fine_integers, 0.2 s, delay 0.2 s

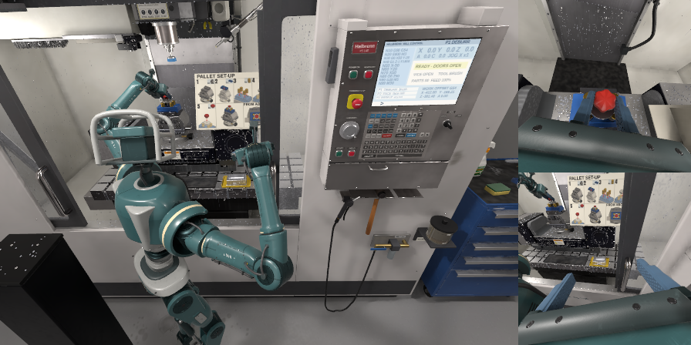R 334 -211 1452, 52 76 -39, 85 -50 17, 110. L 416 629 1446, 62 44 -65, 58 -81 1, 35. Base. Camera -171 -826 1886, 55 63 -55, 74 -67 -3
33416,-21114,145244,-19456,-12663,-14148,11000,41552,62937,144577,-25225,-8135,-11590,3473,0,0,0

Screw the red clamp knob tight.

33364,-21010,145272,-19473,-12671,-14153,11000,41440,63300,144314,-29102,1943,-13423,2370,-5,-8,-1
